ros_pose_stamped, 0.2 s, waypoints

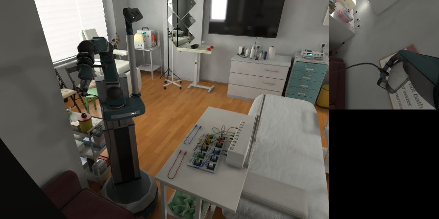R 645 -164 1538, 31 -30 -90, 95 1 32, 1, tips 18 35 107, 19 57 107, 6 45 62. Base. Camera 1496 -100 1915, -83 27 -49, 33 94 -3
pose: {position: {x: 0.6451, y: -0.1644, z: 1.5377}, orientation: {x: 0.704, y: 0.675, z: 0.009, w: 0.221}}
gripper: {position: 0.0014}
thumb: {thumb_x: 0.0178, thumb_y: 0.0346, thumb_z: 0.1066}
index: {index_x: 0.0186, index_y: 0.0569, index_z: 0.1070}
middle: {middle_x: 0.0064, middle_y: 0.0451, middle_z: 0.0623}
base: {forward: 0.0000, left: 0.0000, turn_left: 0.000}

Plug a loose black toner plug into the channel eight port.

pose: {position: {x: 0.6448, y: -0.1641, z: 1.5380}, orientation: {x: 0.705, y: 0.674, z: 0.009, w: 0.221}}
gripper: {position: 0.0000}
thumb: {thumb_x: 0.0181, thumb_y: 0.0407, thumb_z: 0.1040}
index: {index_x: 0.0196, index_y: 0.0516, index_z: 0.1039}
middle: {middle_x: 0.0064, middle_y: 0.0451, middle_z: 0.0622}
base: {forward: 0.0000, left: 0.0000, turn_left: 0.126}
